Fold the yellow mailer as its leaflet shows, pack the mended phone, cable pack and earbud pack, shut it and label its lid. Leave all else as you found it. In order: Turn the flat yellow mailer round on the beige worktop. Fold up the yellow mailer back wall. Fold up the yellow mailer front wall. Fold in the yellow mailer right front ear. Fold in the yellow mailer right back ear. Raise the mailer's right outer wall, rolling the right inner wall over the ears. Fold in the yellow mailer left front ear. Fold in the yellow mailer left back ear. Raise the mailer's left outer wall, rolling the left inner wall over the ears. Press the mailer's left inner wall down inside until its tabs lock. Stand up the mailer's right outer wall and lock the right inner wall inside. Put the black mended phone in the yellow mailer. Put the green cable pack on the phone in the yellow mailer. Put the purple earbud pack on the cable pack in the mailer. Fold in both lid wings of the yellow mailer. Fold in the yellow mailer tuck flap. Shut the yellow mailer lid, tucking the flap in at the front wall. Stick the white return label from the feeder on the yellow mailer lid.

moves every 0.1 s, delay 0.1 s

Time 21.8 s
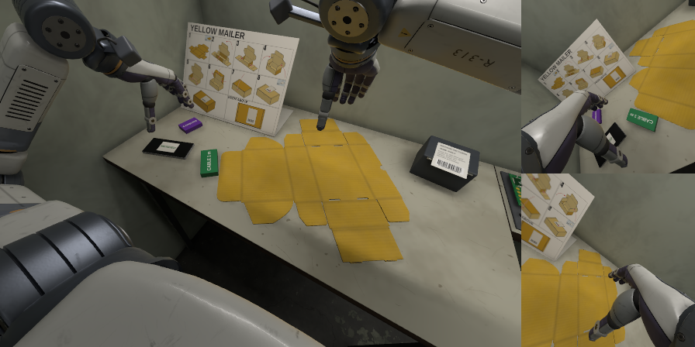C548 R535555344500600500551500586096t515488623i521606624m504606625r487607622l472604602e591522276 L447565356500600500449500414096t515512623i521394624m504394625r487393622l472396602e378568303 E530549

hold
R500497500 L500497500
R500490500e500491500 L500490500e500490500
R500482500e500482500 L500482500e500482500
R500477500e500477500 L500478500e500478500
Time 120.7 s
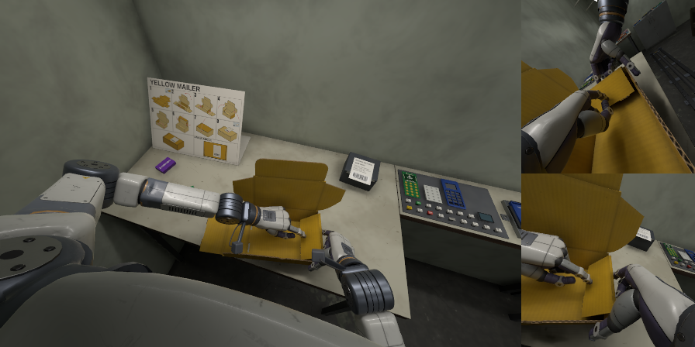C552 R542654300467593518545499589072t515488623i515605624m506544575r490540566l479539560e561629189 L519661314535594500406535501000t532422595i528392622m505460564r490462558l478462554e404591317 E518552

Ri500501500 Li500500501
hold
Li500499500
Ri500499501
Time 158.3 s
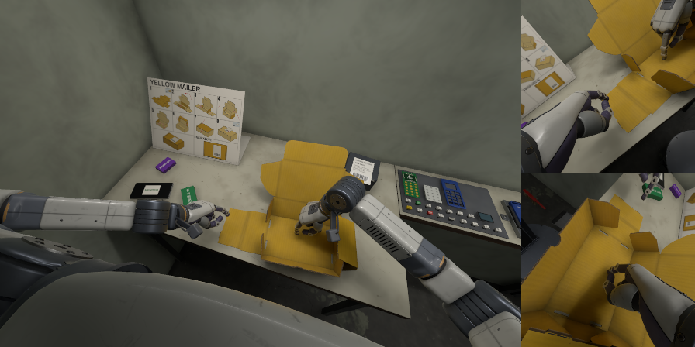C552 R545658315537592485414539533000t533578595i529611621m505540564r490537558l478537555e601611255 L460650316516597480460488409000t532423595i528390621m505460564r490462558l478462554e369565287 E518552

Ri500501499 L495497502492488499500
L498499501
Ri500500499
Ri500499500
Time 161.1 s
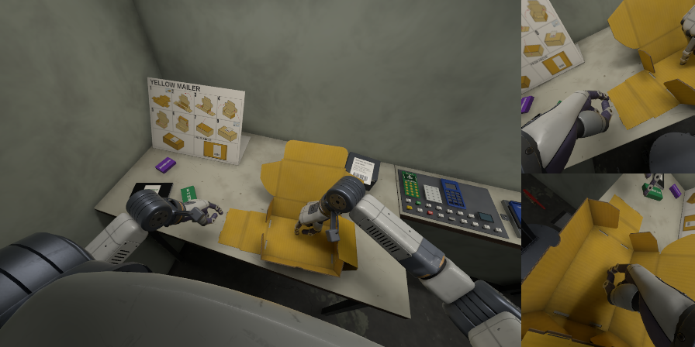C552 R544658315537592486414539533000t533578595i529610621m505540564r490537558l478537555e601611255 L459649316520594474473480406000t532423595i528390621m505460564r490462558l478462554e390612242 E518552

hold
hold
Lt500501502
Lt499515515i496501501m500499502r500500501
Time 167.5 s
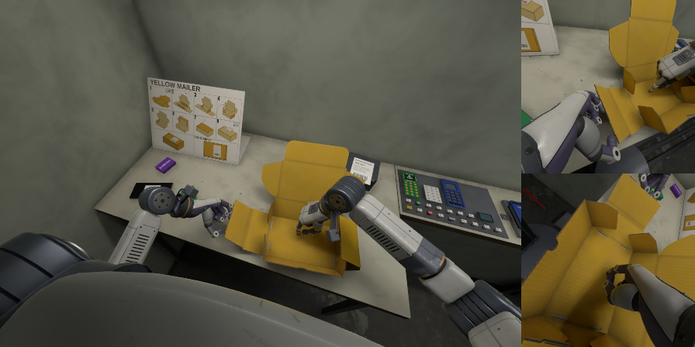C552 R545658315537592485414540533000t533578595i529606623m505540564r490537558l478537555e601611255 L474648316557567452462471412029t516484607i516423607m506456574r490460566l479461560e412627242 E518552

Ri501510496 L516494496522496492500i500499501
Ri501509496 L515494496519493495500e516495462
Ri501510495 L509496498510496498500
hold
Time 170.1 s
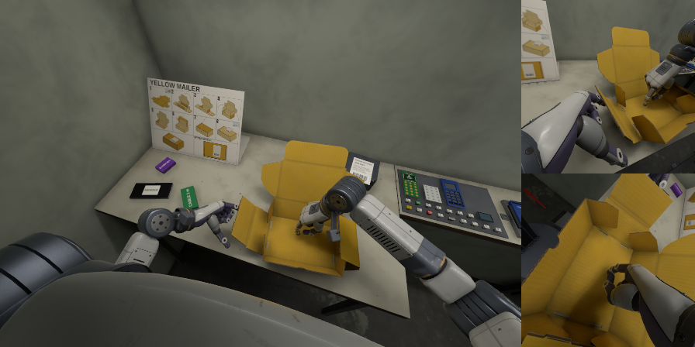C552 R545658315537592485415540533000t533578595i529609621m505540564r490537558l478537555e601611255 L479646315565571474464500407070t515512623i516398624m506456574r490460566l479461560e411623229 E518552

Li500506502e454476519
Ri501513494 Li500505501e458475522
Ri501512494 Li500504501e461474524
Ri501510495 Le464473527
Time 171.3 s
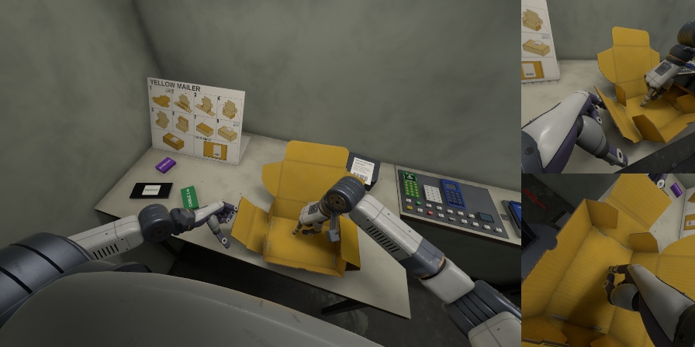C552 R545658314537592485415540533000t533578595i530618618m505540564r490537558l478537555e601611255 L480646315566571474464500407067t515512623i516405626m506456574r490460566l479461560e372590262 E518552

Ri500495501 Le494483520
Ri500494501 Le495485518
Ri500496500 Li500499499e497487517
Ri500497500 Li500498499e497488515
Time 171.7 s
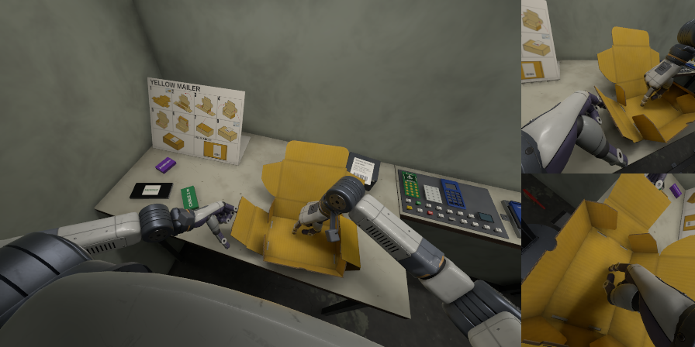C552 R544658315537592485414539533000t533578595i530618617m505540564r490537558l478537555e601611255 L480646315566571474464500407067t515512623i515404626m506456574r490460566l479461560e370584270 E518552

Ri500491502 Le498489514
Ri499490503 Le498491511
Ri499487505 L506499495503495502500e502512486
Ri499490505 L511498489506487505500e511539450
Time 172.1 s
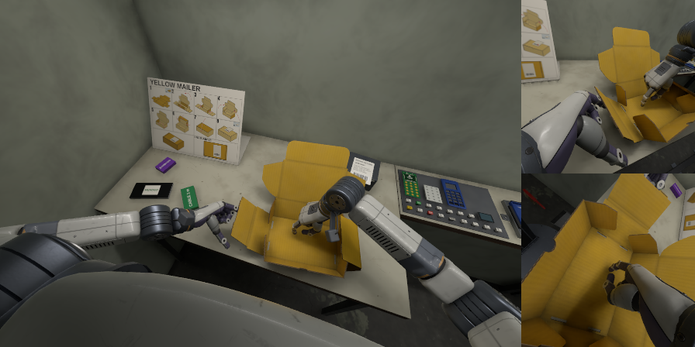C552 R544658314537592485414540533000t533578595i530615617m505540564r490537558l478537555e601611255 L480646314565572476465501406068t515512623i515402625m506456574r490460566l479461560e370582271 E518552

L514496485509480507500i501500500e524557423
Ri499491504 L515495485510478508500i501501500e539559415
Ri499491504 L515496487510479508500i501502501
L515498489510482509500i501502501
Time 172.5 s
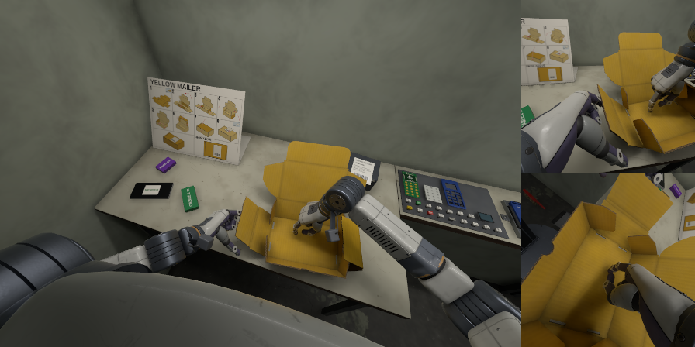C552 R544658315537592485414539533000t533578595i529612619m505540564r490537558l478537555e601611255 L486644310561579504493511401068t515512623i515402625m506456574r490460566l479461560e383605241 E518552

Ri499492504 L515499489510485511500i501503501
Ri498492504 L515499489510487513500
Ri498492503 L515499489510489514500e556514453
Ri498492503 L515500489510490515500i500501500e548508465
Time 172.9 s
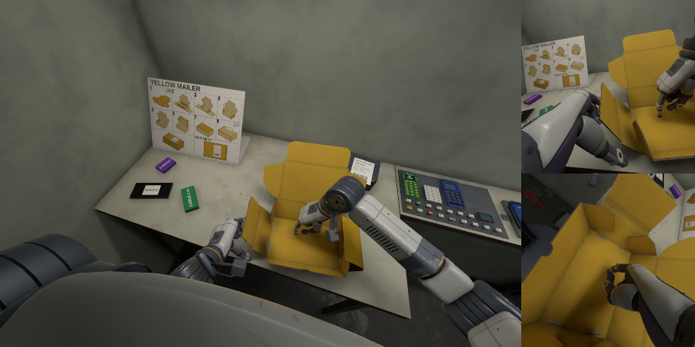C552 R544658315536592485414539533000t533578595i529611621m505540564r490537558l478537555e601611255 L490644306547585524507524403067t515512623i516404626m506456574r490460566l479461560e401613221 E518552

L515501489509491516500e539507478
L515501491509491516500e531509492
Ri498492503 L516501493509490515500e527514504
L518502495508489514500e527517512
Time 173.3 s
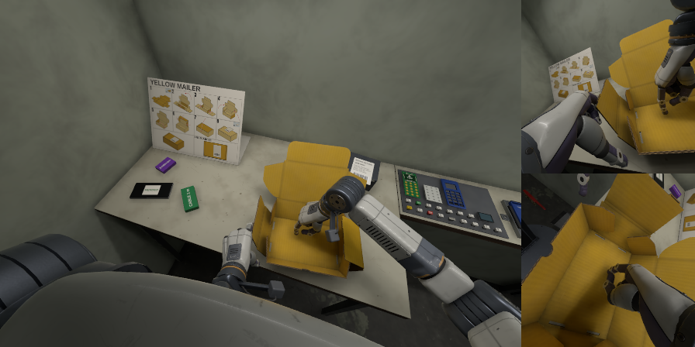C552 R544658315536592485414539533000t533578595i529610621m505540564r490537558l478537555e601611255 L495644302520588542515540410067t515512623i516405626m506456574r490460566l479461560e421618211 E518552

Ri498492503 L519502498507489513500e529519516
L519502502506491512500e530519519
L519501511502496510500e526519524
L518499520497501508500i499501500e520519532
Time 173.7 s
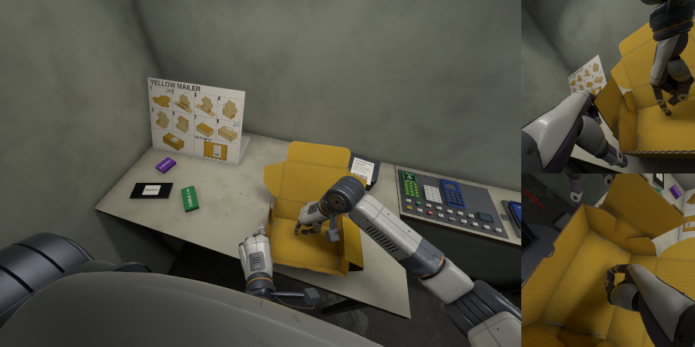C552 R544658315536592486414539533000t533578595i529610622m505540564r490537558l478537555e601611255 L501645302502586551519550415067t515512623i516405626m506456574r490460566l479461560e430624217 E518552

Ri499492502 L516498522495507506500e508516537
L514499516496513505500e493512537
L511500509498517504500e482507531
L509500504499518502500t502498501e477503524
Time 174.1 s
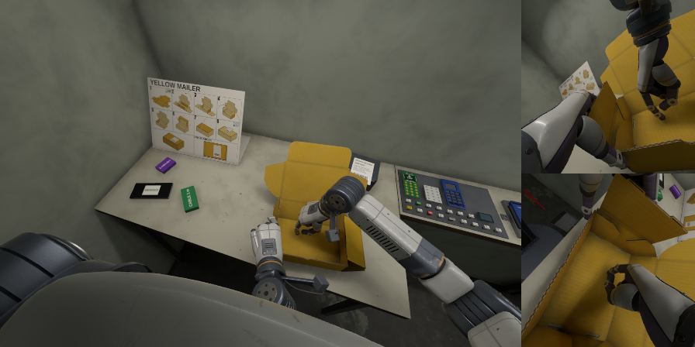C552 R544658315536592486414539533000t533578595i528607622m505540564r490537558l478537555e601611255 L508644309501589546501546411068t514514622i515405626m506456574r490460566l479461560e431631233 E518552

L509501502498519501500e477499517
Ri501495501 L509502501496519500500t503496501i501500500e479497512
Ri501496501 L512503502492517498500e487499513
L515505502489515497500t501496501i503501501
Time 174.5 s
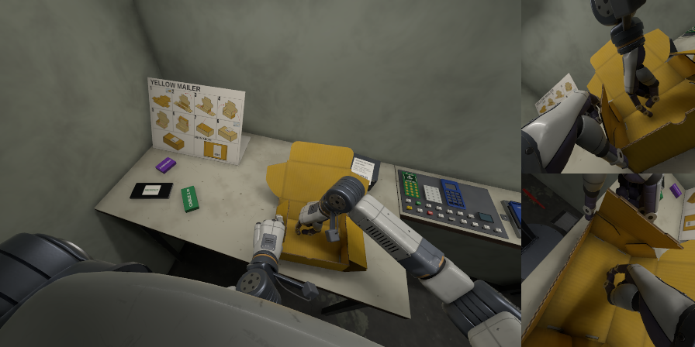C552 R545658315537592486415540534000t533578595i527604623m505540564r490537558l478537555e602611255 L511645309511590542480543412068t516513623i513405626m506456574r490460566l479461560e425631238 E518552

L513505502490510498500t500497501
Ri503502500 L508503501i504501501
Lt500496501
Ri503504499
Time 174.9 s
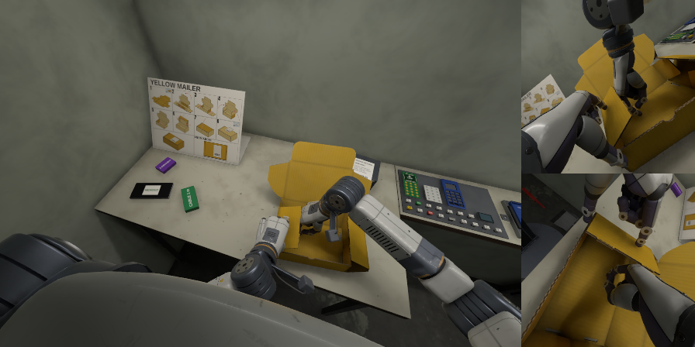C552 R545658315537592486415540534000t533578595i527601624m505540564r490537558l478537555e602611255 L514646309517594531471535411067t515513623i514405626m506456574r490460566l479461560e424631243 E518552

Lt500495501i504501501
Ri504505499 Lt501495501
Ri504507498 L502502501499501500500i504501501
Ri504508498 Li504500500
Ri504508498 Li504500500
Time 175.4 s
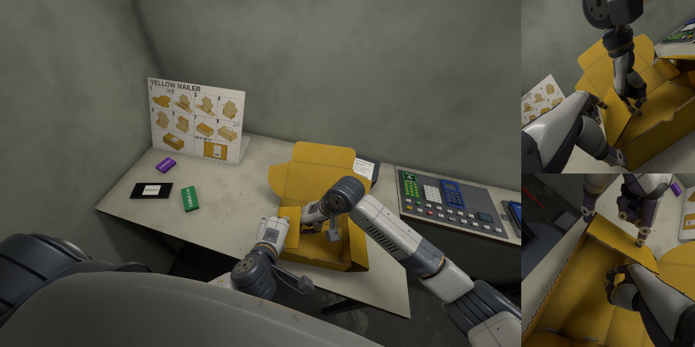C552 R545658315538592486415540534000t533578595i527602623m505540564r490537558l478537555e602611255 L514646309517594531471535411067t515511623i515404626m506456574r490460566l479461560e423631243 E518552

Ri505509497 Li503499500
Ri505510497 Li503499500
Ri505511496
Ri505512496
Ri505513495
Ri506514495
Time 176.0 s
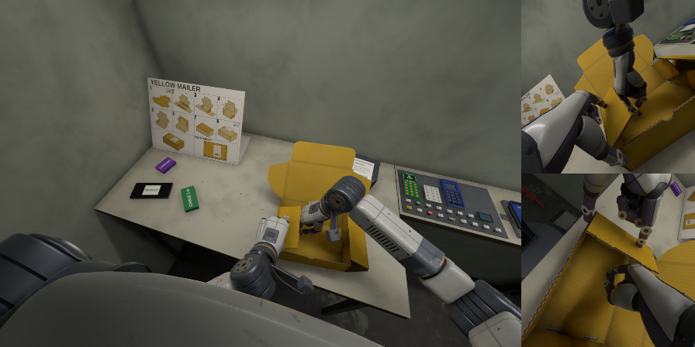C552 R545658315538592486415540534000t533578595i528604623m505540564r490537558l478537555e602611255 L514646309517594531471535411067t515511623i516402626m506456574r490460566l479461560e423631244 E518552

Ri506515494
Ri506515494 Li502501500
Ri505514494
Ri504514494 Li502502501
Ri503513493 Lt501497500
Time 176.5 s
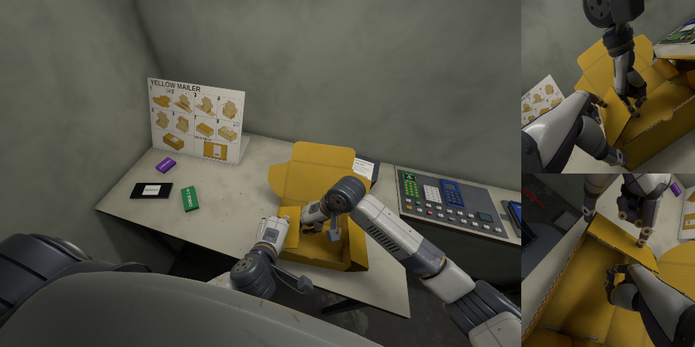C552 R545658315537592486415540534000t533578595i531610622m505540564r490537558l478537555e602611255 L514646309517594531471535411067t515511623i516402625m506456574r490460566l479461560e423631244 E518552

Ri502512493 Li502503501
Ri501506496 Li501503501
Ri500507496
Ri500503498
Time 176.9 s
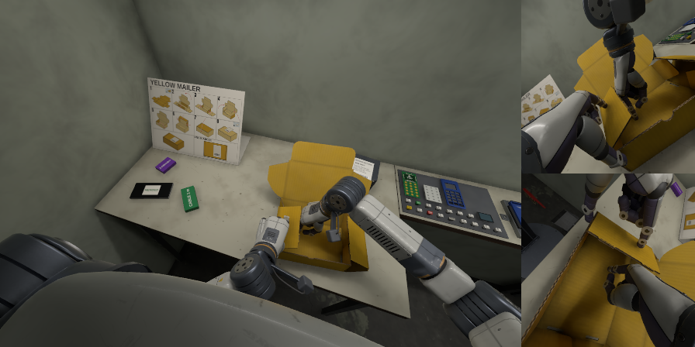C552 R545658315537592485415540533000t533578595i532617619m505540564r490537558l478537555e602611255 L514646309517594531471535411067t515511622i516402626m506456574r490460566l479461560e423631244 E518552

Ri499505496
Li501502500
Ri499503497
Ri499502498 Li501501500
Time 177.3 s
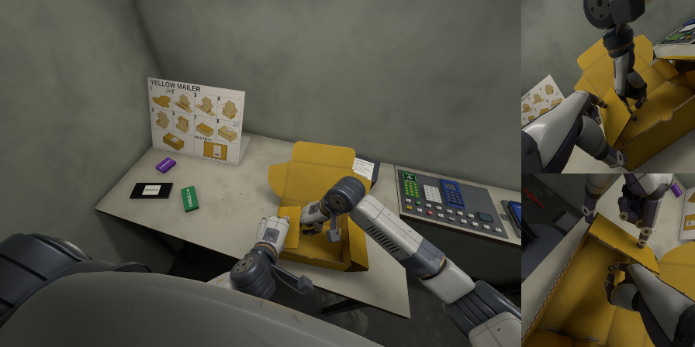C552 R545658315537592485415540533000t533578595i531618617m505540564r490537558l478537555e602611255 L514646309517594531471535411067t515511622i516402626m506456574r490460566l479461560e423631244 E518552

Ri498501499
Ri498499500 Li501502501
Ri498498501
Ri498497502 Li501503501
hold
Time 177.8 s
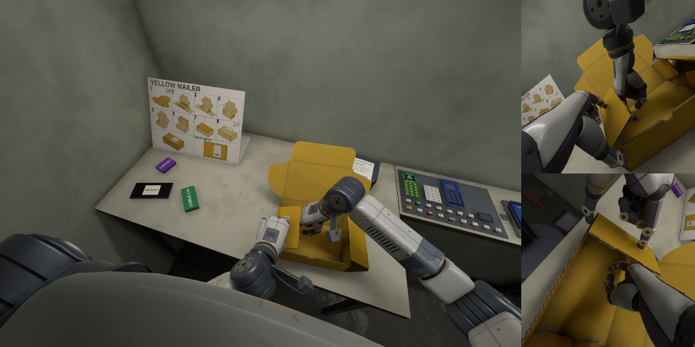C552 R545659314537592485414540533000t533578595i530617617m505540564r490537558l478537555e602611255 L515646309517594531471535411067t515511622i516402626m506456574r490460566l479461560e423631244 E518552

Ri497495503
Li501502500
Ri497495503
Ri498495503
Ri498494504
hold
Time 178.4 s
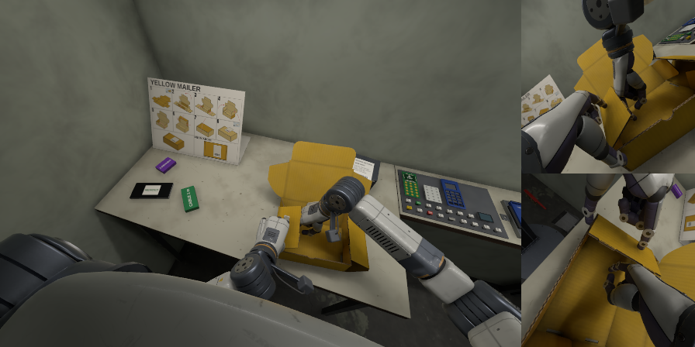C552 R544658314537592485414540533000t533578595i530616618m505540564r490537558l478537555e601611255 L515646309517594531470535411067t516511622i516402625m506456574r490460566l479461560e423631244 E518552

Ri498494503 Li501503501
Ri497492504 Li501504501
Ri497491504
Ri497490504 Li501505501
Lt500497500
Ri498490504
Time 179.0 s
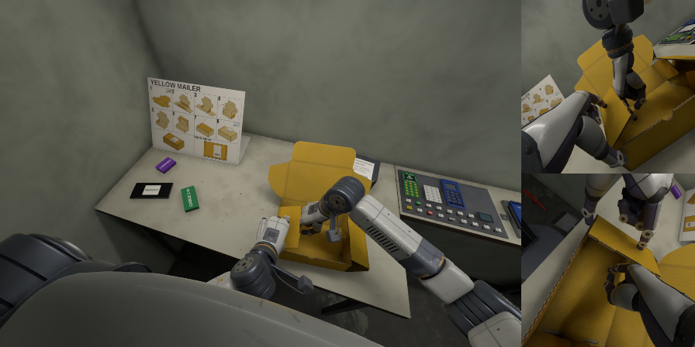C552 R544658314536592485414539533000t533578595i529614620m505540564r490537558l478537555e601611255 L515646309518594531471535411066t516510622i516402626m506456574r490460566l479461560e423631244 E518552

Ri498489504 Li500505501
Lt499498501i500506502
hold
Ri498488504
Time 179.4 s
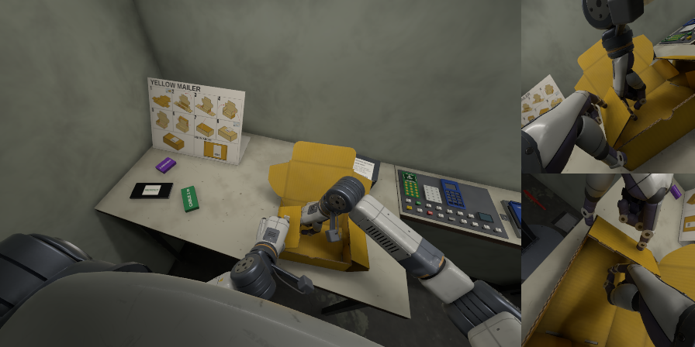C552 R544658315536592486414539533000t533578595i529614620m505540564r490537558l478537555e601611255 L515646309518594531471535411066t516510622i516402626m506456574r490460566l479461560e423631244 E518552

Lt499498500
Ri498488504 Li501504500
Ri498488503 Li501503500
L501502501i500502500
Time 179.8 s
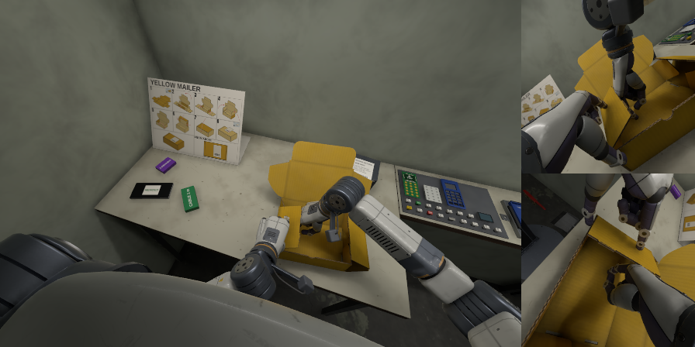C552 R544658315536592486414539533000t533578595i528609622m505540564r490537558l478537555e601611255 L515646309518594531471535411065t515509622i515403626m506456574r490460566l479461560e423631244 E518552

R506499499 L500501501i501502500
R509491499499500497500 L499500501
R514479499500497499500i500501500 L499499502t500499500
R519470498500495501500i502508498 Li500503501
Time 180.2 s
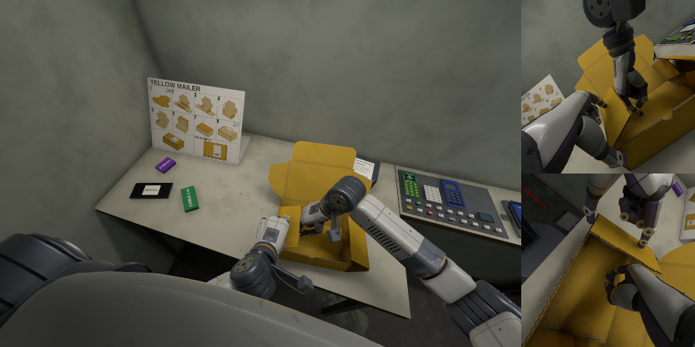C552 R546656314538591485415541533000t533578595i527599624m505540564r490537558l478537555e603609255 L514645308517594530471534411065t515509622i516402625m506456574r490460566l479461560e423631243 E518552

R521462496501500502500i502510497 Lt501499500i500504501
R519456495501508502500 Li500505501
R515452496502517503500 L500501500i500505501
R511451497502524503500 Li500505501
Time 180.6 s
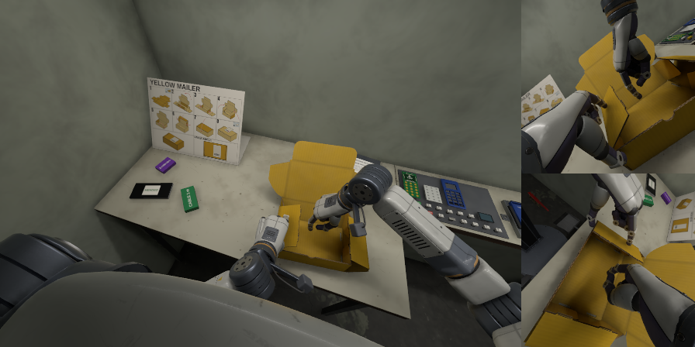C552 R554640312535593485415538537000t533578595i529609621m505540564r490537558l478537555e611604253 L514645309517594530471534411065t516509622i515402625m506456574r490460566l479461560e423631243 E518552

R506453503502528504500
R501457510504528504500 Li501506501
R496464519506527505500
R493470526507527505500 Lt501499500
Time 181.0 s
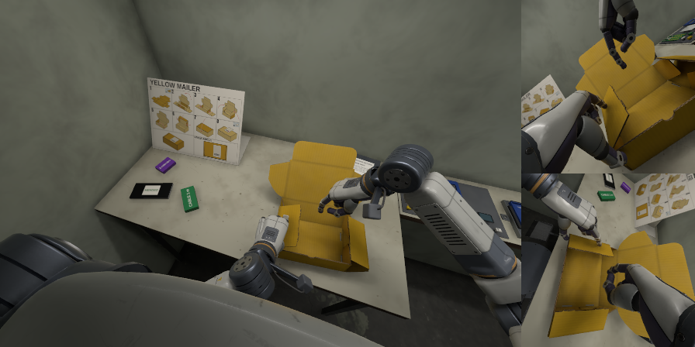C552 R556623313524595479431531565000t533578595i529610621m505540564r490537558l478537555e613601254 L514645309517594530471534411065t516509622i515403626m506456574r490460566l479461560e423631244 E518552

R490472531508527505500
R489473533509527505500
R488475535509527505500
R489479537509526504500
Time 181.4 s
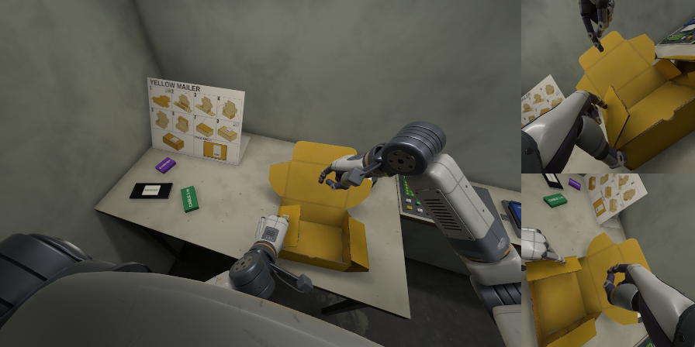C552 R552611325509598484459518589000t533578595i529610621m505540564r490537558l478537555e608600261 L514645309517594531471535411064t517509622i515404626m506456574r490460566l479461560e423631243 E518552

R491484542509526503500 Lt501499501
R493490545510526501500
R496497546510525500500
R497503546509523500500
